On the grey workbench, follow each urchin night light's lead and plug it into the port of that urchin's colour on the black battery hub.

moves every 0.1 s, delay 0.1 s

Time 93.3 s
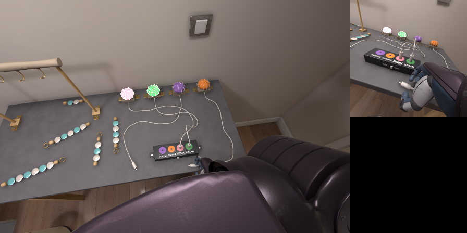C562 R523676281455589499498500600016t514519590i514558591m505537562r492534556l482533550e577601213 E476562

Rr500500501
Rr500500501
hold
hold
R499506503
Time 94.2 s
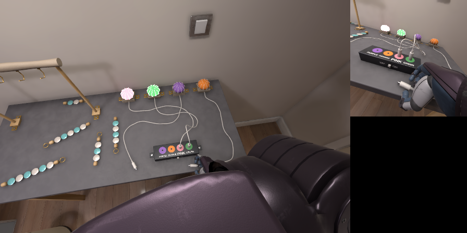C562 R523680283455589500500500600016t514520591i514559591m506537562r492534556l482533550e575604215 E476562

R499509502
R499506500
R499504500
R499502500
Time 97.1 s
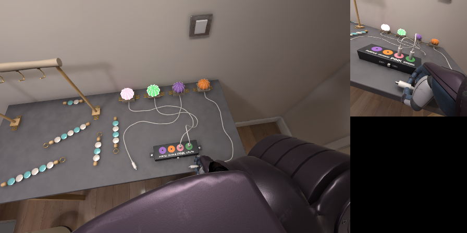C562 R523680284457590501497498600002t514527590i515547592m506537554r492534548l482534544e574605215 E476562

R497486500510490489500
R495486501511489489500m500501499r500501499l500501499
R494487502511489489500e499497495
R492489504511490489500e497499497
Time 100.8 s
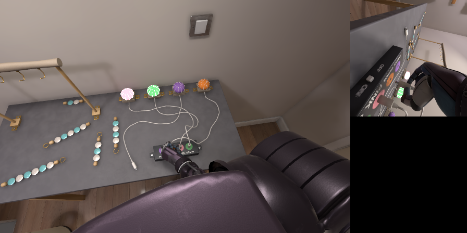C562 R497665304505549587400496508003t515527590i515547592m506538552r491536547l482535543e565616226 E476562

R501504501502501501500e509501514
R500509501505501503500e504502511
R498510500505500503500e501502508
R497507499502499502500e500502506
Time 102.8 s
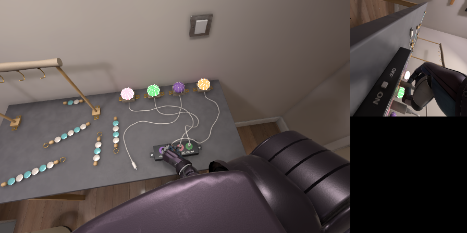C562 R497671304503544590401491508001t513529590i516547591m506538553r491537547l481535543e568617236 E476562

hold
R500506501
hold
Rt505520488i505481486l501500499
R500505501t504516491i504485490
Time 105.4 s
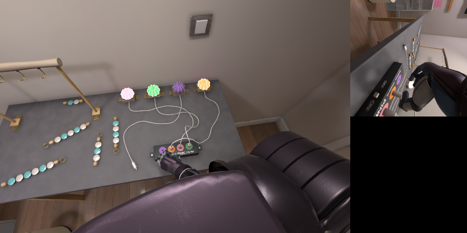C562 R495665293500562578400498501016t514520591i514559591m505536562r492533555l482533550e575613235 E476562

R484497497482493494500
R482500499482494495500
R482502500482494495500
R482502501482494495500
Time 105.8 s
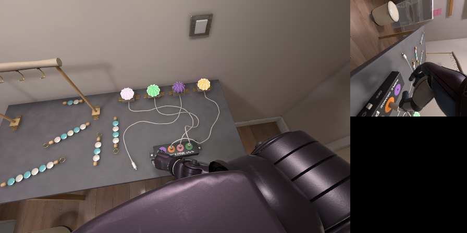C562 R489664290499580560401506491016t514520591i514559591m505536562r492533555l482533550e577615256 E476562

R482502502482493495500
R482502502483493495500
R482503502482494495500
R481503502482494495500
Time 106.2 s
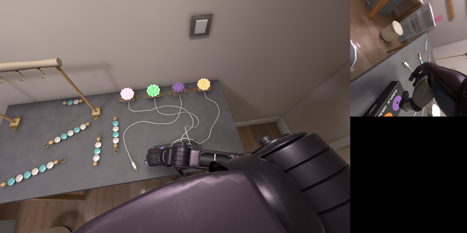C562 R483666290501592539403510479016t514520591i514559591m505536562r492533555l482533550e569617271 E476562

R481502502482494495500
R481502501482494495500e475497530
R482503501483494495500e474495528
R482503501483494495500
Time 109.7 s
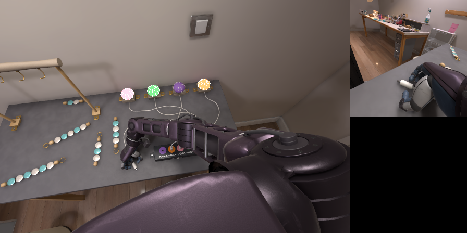C562 R456684285525589462417500445016t514520590i514559591m505536562r492533555l482533550e514611294 E476562

Rt500505500i500495500
hold
Ri500495500
Ri501495500
Ri501495500
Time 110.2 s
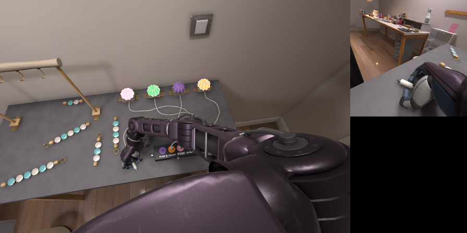C562 R456684285525589462417500445010t515524590i514555591m505536562r492533555l482533550e514611294 E476562

Rt500501500i501495500
Rt500502500i500495500
Rt500503500i500495500
Rt500504500i500495500
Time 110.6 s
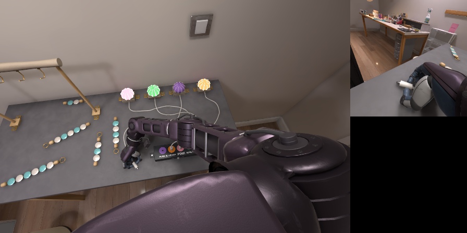C562 R456684285525589462417500445005t515525590i515550592m505536562r492533555l482533550e514611294 E476562

Rt500500499i500499499
Rt500502499i501497498m500500499r500500499l500500499
Rt500505497i501495496m500500497r500500497l500500498
Rt500504499i501496498
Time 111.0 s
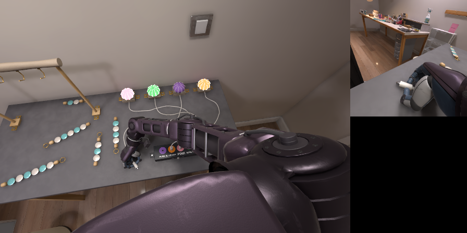C562 R456684285525589462417500445004t515526590i515548592m505536562r492533555l482533550e514611294 E476562

Rt500503499i500497499m500500497l501500498
Rm500500497r500500498l501500498
hold
Rm500500498r500501498
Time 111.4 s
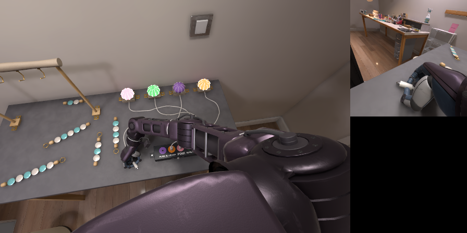C562 R456684285525589462417500445003t515527590i515547591m505537558r492533552l483533547e514611294 E476562

R499499499
R499496499l500501499
R500492499501500500500
R500487500505501501500
R501484499509503502500
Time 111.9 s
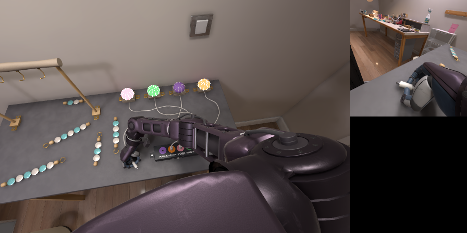C562 R456683285525589462417500445003t515526590i515547592m505537557r492534550l482534546e516611295 E476562

R502482498513505504500
R504482498516506505500
R507483499517507505500
R509485501517507505500t501504499i501496498m500501499r500501499l500500499
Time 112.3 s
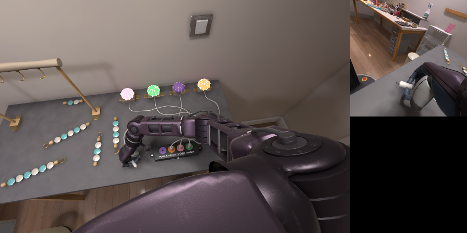C562 R457676285519596478413506451003t515527590i515547592m505537557r492534550l482534546e529612299 E476562

R512489503518506505500m500501498
R514492505518506505500t501505498i501495497r500501498l500500498
R515493505518507505500t500506498i501494497m500500498l500501498
R514493505518507505500t500506497m500500498r500501498
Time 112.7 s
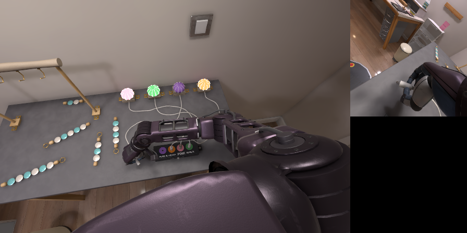C562 R462671288510599503408510462003t515527590i516547591m505538555r492535549l482534545e542612299 E476562

R514494505518506505500
R514494505518506505500t501507497i501493497
R514494505518507505500
R514494506518507504500
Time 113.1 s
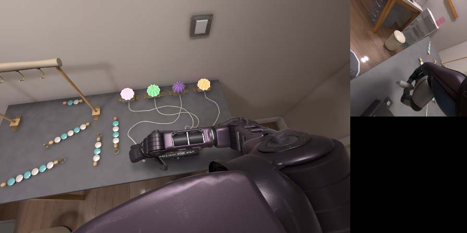C562 R468668291504596527404511474003t515527590i515547591m505537553r492536548l482535543e553614293 E476562

R514494506519507504500
R514494506519507505500
R514495505519506505500
R514495506519506505500e516503478
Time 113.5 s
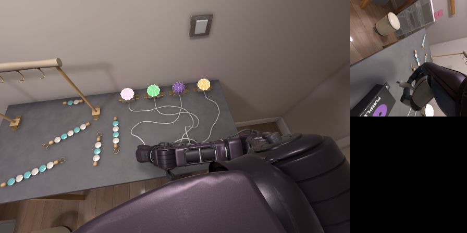C562 R474665295501586551401509487003t515527590i515547592m505537553r492536547l482535543e562616283 E476562

R514495506519507504500e514502478
R514496506519507504500
R514496506518507505500
R513497506518507505500
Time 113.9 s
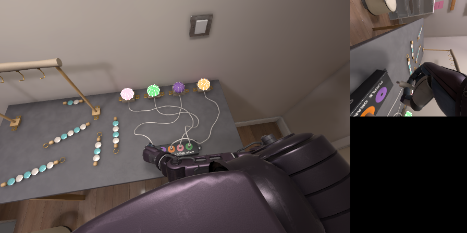C562 R480662298502569572400504498003t515527590i515547592m505537553r492536547l482535543e568617274 E476562

R513501507516506504500
R511506506513504503500
R506509504508502502500t500506498i501494497
R502509501504501501500t500504499i501496498
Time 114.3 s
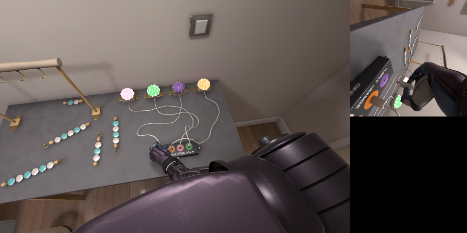C562 R486662301504552585400497507003t515527590i515547592m505537553r492536547l482535543e571617266 E476562

R500506500502501500500t500503499i501497498m500500501r500500501l500500501
R499503500m500500502r500499501
Rr500499502l500499502
R499501500m500500502
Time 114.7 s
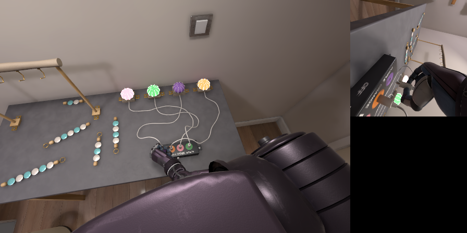C562 R487664302505548587400496508003t515527590i516547592m505537554r492536548l482535544e570618265 E476562

hold
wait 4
R498500501
hold
hold
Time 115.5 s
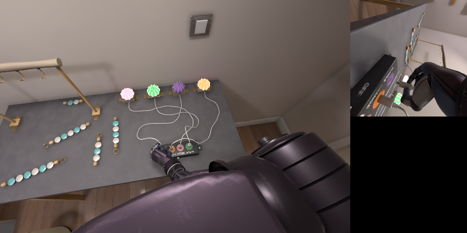C562 R487665302505549587400496508003t515527590i516547592m505537556r492535550l482534545e570618265 E476562

hold
R499506500503500503500
R499511500506500507500
R499510500
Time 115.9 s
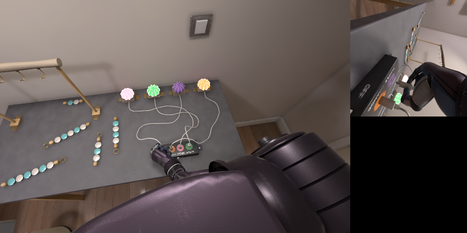C562 R487666302504546589401492508003t515527590i516547592m505537556r492535550l482534545e569618264 E476562

R499507500
R499505500
R499505500
hold
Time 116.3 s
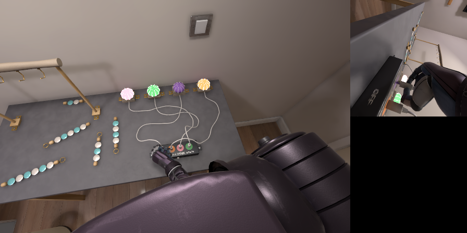C562 R487669302502544590401489507003t514527590i516547592m505537556r492535550l482534545e568619264 E476562

R499502500500500500500t501504499
Rt502505498i500495498m500500499
Rr500501499l501501499
Rt502508497i501492496
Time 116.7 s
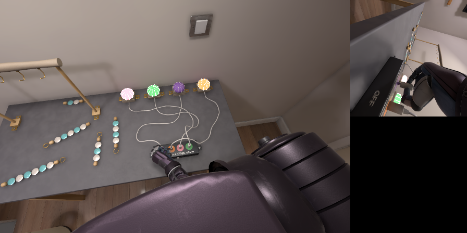C562 R486669302502544590401489507003t514527590i515547592m505537555r492535550l482534545e568619264 E476562

R500502500t503514493i503487492
R501502500t504521488i504481486
R501503500t504521487m500500499r499500499l500500499
R500505501t504522487i504482487m500500498
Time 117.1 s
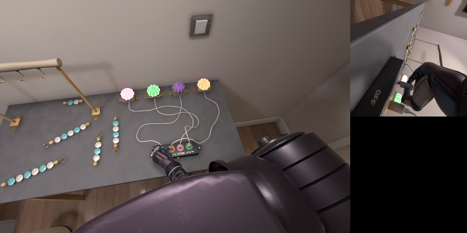C562 R487670302502544590401489507002t514527590i516546591m505537555r492536549l482535544e568619264 E476562

R500506501r500500498
R500506500t505521487
R501506500
R501507500
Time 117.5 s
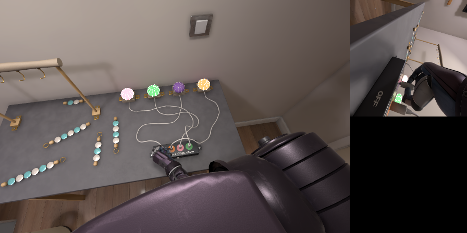C562 R487671302502544590401488507001t513529590i516546591m505537553r492536547l482535543e567619264 E476562

R501507500
R501507500
hold
hold
R500503500t503511495i502489495
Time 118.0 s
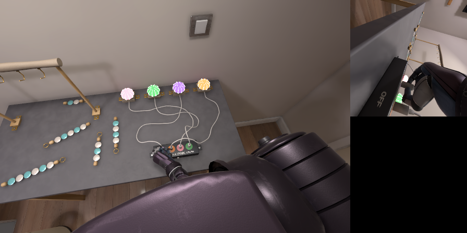C562 R487672303502544590401488507001t513529590i516546591m505537553r492536547l482535543e567620264 E476562

R499502500t501500500i500499500
R499501500t500498500i500502500
R499500501t500496500i500504500
Rt500493499i499509499m500499502r500500501l500500501
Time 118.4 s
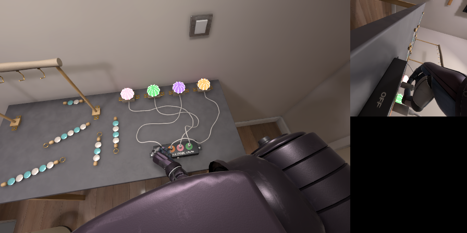C562 R487672302502544590401489507004t513526590i515548592m505537553r492536547l482535543e567620263 E476562

Rt501493500i499509499m500500505r500497503l500499503
Rt501498500i499506500m500499506r500498505
R499500500t501500501i499501501m500499506r500499503l500499505
Rt501501501m500500505r500500502
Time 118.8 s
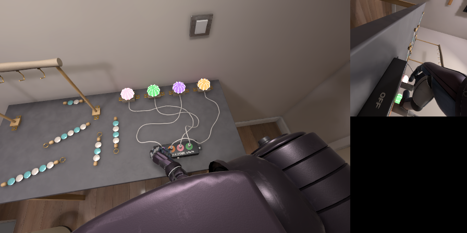C562 R487671302502544590401489508013t514521590i514557591m505536558r492534551l482534546e567620263 E476562

R499499496i500499500r500500502l500499503
R498498491
R497497484r500500502e500501495
R497495478r500500502l501500501
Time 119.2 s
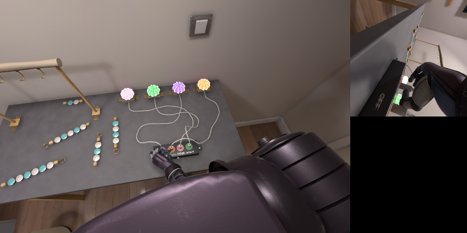C562 R486671299502544590401489508012t514522591i514556591m505537562r492534553l482533549e567620262 E476562

R498487475498500498500
R500479475497500495500r500500502
R507475478496500494500
R513475480496500494500
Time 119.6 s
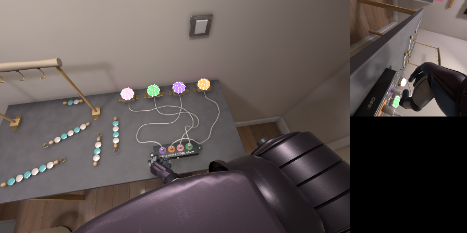C562 R487664289504547588401494508011t515522591i514556591m505537562r492534555l482533550e569619258 E476562

R518475481497500495500
R519477482498500497500
R517481484
R513485487
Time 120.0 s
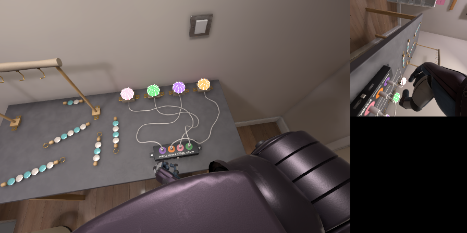C562 R495654281506551586400500508011t515522591i514556591m505537562r492534556l482533550e578615254 E476562

R506492493
R501498498
hold
hold
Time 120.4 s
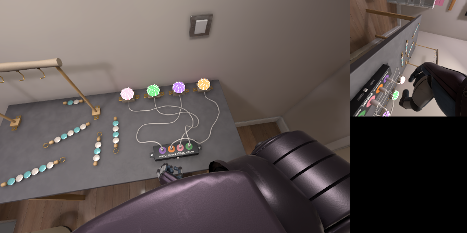C562 R497651279506550586400500508011t515522591i514556591m505537562r492534556l482533550e581612252 E476562

hold
hold
hold
hold
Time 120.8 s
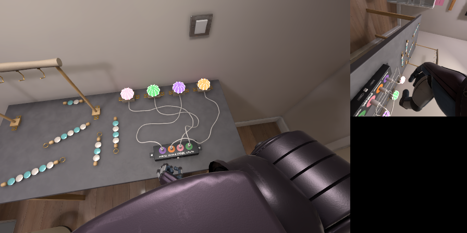C562 R497651279507550586400500508011t515522591i514556591m505537562r492534556l482533550e581612252 E476562

hold
hold
hold
hold
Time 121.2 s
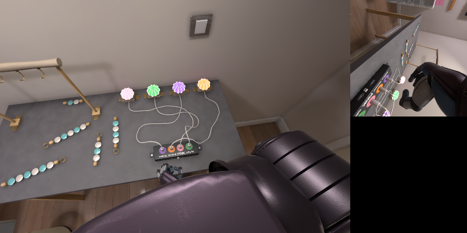C562 R497651279507550586400500508011t515522591i514556591m505537562r492534556l482533550e581612252 E476562

done
